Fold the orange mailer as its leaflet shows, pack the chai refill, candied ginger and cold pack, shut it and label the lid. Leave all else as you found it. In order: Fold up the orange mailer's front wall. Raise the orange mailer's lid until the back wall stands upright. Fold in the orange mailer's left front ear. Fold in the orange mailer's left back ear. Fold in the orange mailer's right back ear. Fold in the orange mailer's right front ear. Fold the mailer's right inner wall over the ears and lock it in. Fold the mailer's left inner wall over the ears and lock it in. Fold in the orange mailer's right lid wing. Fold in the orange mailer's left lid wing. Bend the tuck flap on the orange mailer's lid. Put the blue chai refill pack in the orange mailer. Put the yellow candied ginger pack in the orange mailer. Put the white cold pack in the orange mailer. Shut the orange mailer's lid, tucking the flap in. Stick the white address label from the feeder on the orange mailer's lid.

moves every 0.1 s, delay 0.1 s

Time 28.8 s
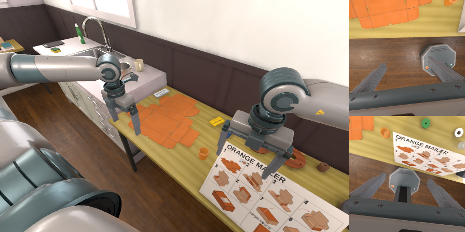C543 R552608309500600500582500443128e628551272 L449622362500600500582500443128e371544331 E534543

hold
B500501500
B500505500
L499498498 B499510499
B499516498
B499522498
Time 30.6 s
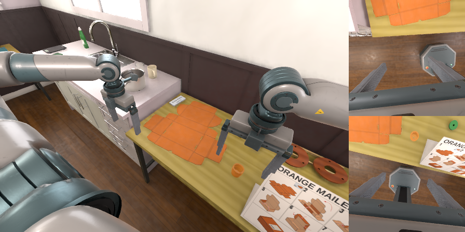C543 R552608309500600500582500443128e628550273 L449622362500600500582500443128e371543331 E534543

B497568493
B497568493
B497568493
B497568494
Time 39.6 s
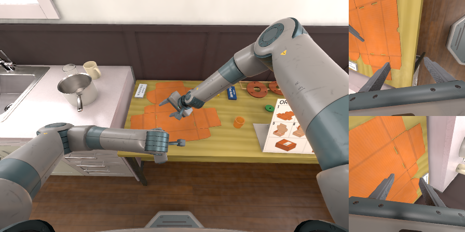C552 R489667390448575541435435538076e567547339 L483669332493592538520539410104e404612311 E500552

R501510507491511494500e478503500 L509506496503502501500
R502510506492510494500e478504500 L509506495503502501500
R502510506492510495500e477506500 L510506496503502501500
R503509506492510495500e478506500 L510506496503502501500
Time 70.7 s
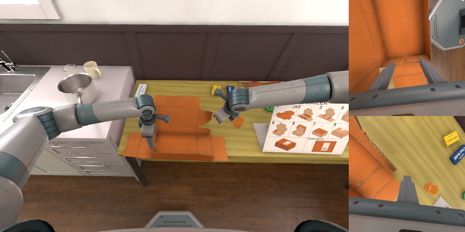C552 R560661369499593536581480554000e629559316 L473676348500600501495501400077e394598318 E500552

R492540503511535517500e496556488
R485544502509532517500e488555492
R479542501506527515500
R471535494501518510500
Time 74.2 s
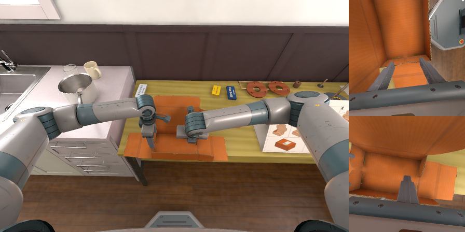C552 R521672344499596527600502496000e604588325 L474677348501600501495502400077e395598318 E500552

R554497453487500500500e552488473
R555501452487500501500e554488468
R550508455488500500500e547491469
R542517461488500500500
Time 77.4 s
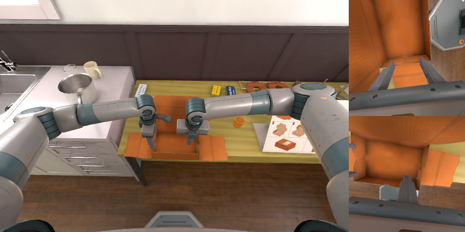C552 R519669339498600506600502496000e602583327 L473677348501600501495501400077e395598318 E500552

R547505477511502508500
R551505475513502509500
R552504475513502509500
R551505475513501509500e568502439
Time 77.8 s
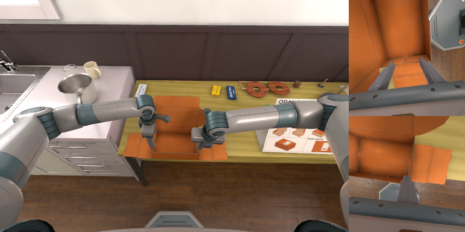C552 R533671333490598518599511494000e619585317 L473677348500600501495501400077e394598318 E500552

R550504475513501509500e566498434
R551504475513501509500e563494428
R551503474513502509500e559491423
R549507475513502509500e552490421
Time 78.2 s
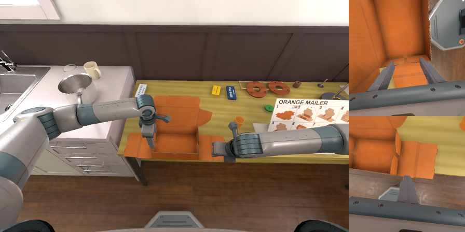C552 R550672325481593532598522496000e640585296 L473677349500600501495501400077e394598318 E500552

R539524480514503509500e537501430
R528543487515504509500e520517443
R518558493515504509500e506530456
R513562498514504508500e497537466
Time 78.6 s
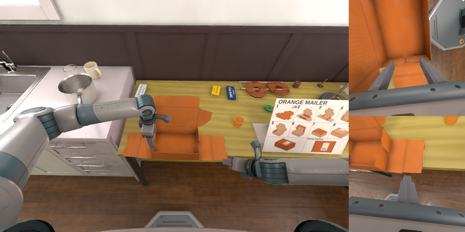C552 R561678319474585545595531496000e654585273 L473677349500600501495502400077e394598318 E500552

R508559507511503506500e490537480
R504552517508502503500
R502536528
R500518533
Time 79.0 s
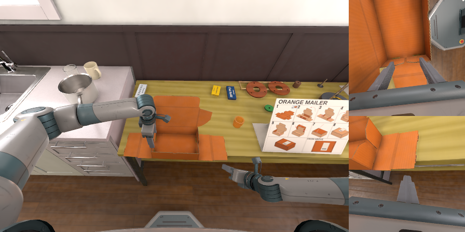C552 R565697320470576557592539497000e652596265 L473677349500600501495501400077e394598318 E500552

R497491527
R492468516e503485513
R486454506e505480513
R479450503499500500500
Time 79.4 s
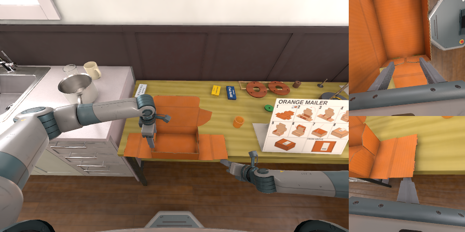C552 R565697329470575559592539497000e650598268 L473677349500600501495501400077e394598318 E500552

R470452503497499500500
R464454503
R458458503495498500500
R455464503494497500500
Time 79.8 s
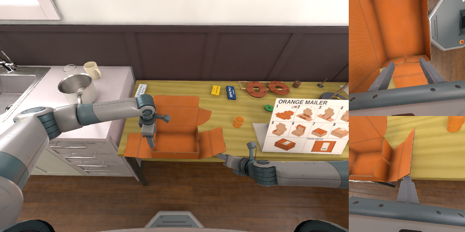C552 R558683329470576557592538497000e650592274 L473677349500600502496502400077e394598318 E500552

R457471506490495500500e481492543
R462478508486494500510e481483547
R469486511482492502500
R474493513480491503518
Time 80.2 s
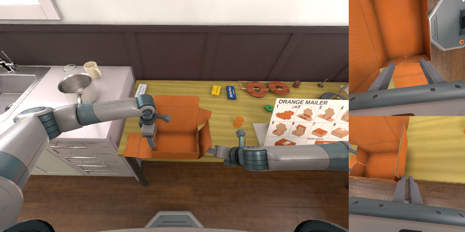C552 R545673331468581549592538497010e645590285 L473677349500600501496501400077e394598318 E500552

R478499515479491505500
R479502516479491506534
R479506517478491507500
R474507520480491507512
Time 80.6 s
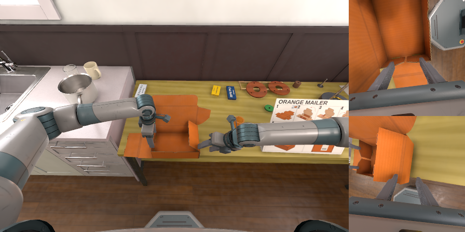C552 R537673335460589522591542497061e640581298 L473677349500600502496502400077e394598318 E500552

R471512518484493502500e462483545
R470516514489495497500
R475521508494498491500
R482524504497499487500
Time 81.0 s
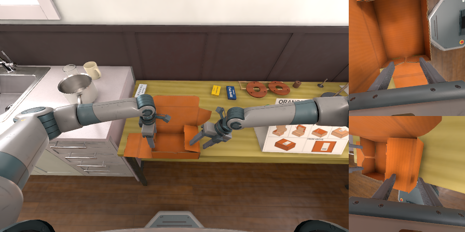C552 R529676340456590503590544497068e630575311 L473677349501600501496501400077e394598317 E500552

R491526501498500484500
R497526500499500482494
R502525499499500481500
R504522499500500482490
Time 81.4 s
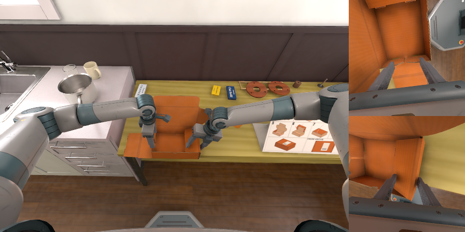C552 R526684341472596501596528496062e618578320 L473677349501600501496501400077e394598318 E500552

R507519500500500484488
R507515499499500485490e470502515
R508509500499500484485e469498516
R507502500499500483482e467494517
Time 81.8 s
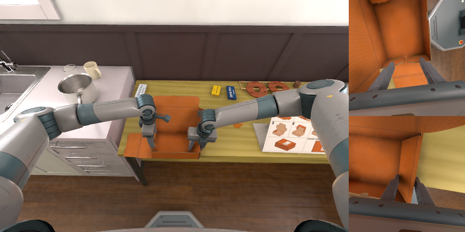C552 R529689340491600500600509496037e607579326 L474677349501600501496501400077e395598318 E500552

R506498500500500483500
R504496500500501485500
R504496500
hold
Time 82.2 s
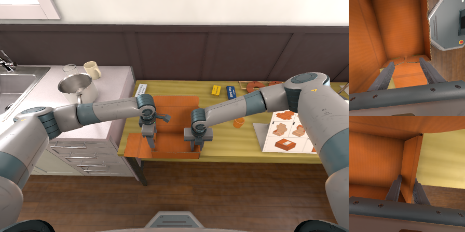C552 R531689340507600500600493496031e598577330 L474677348501600501496501400077e395598318 E500552

hold
R504501500499500496494
hold
hold
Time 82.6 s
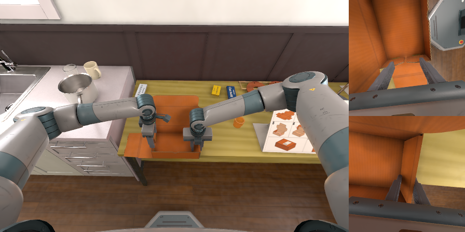C552 R531688340508600500600492496031e596577331 L474677349501600501496501400077e395598318 E500552

hold
hold
R506499499499501492490
R508498499499501488500 L498511499500500501509
R508498499499501487490 L497496500
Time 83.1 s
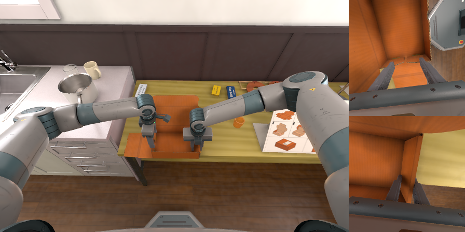C552 R531688340508600500600492497030e597576331 L474677349501600501496501400077e395598318 E500552

R507500499499501490490 L495481500500498500500
R506503499499501492490 L489476495501490497500
R505505498 L483475489504480495486
R503507497499501494490 L477484481506472493500
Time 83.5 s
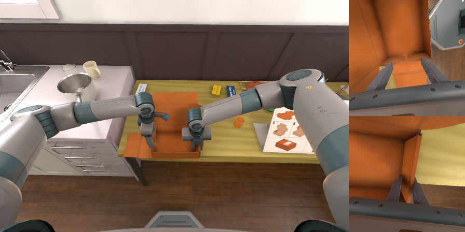C552 R532687339514599500599486497027e594575331 L472673348501600501498501400086e393596316 E500552

R503510497499501495490 L473490478506468492480
R502509498499501495490 L472493478507467491500
R502507499499500496490 L472494479506467491486
R501507499500500502500 L472495479507467492500
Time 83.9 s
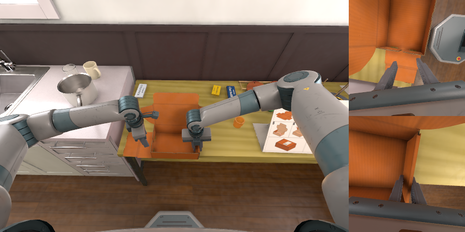C552 R533689339516599500599484496019e593577331 L464668342507599510531507405059e380597307 E500552

R500509499500500508491 L473496479506467491485
R500511499500500513500e527507488 L475499480504466489500
R501512499500500514493e528507487 L478503480502465486493
R502510499500500510500 L480507481501464483500
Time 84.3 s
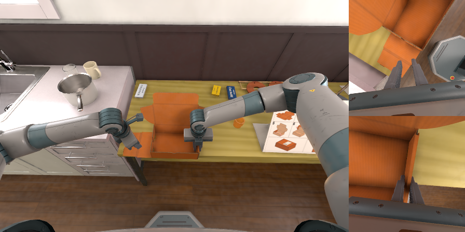C552 R532689340507600500600493496013e599577329 L455667335512597520564508424030e368600293 E500552

R503509499 L481509482501464482492
L481508482501464481500
R502505499500501499497 L480508482502464481494
L480508482502463481500e475494448
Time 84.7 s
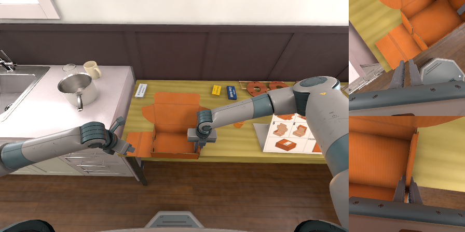C552 R532691340498600500600502496009e604578327 L449669330521594528589493456015e358601276 E500552

L481507483501465482493
L487505487501475487500
hold
hold
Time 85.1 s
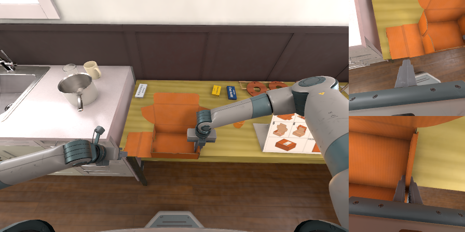C552 R532691340499600500600501496009e604578327 L442672324526589538596475492000e350599261 E500552

R503505499500500501500
L501499500
hold
hold
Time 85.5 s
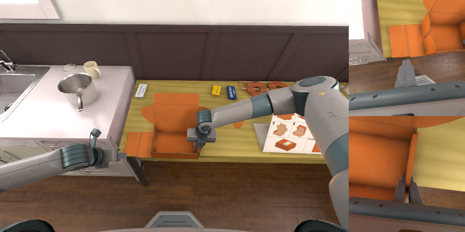C552 R532691340499600500600501496009e604578327 L442672324527588540596473496000e350599259 E500552

hold
hold
hold
L502499499
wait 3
R502503498 L497514490503497498500
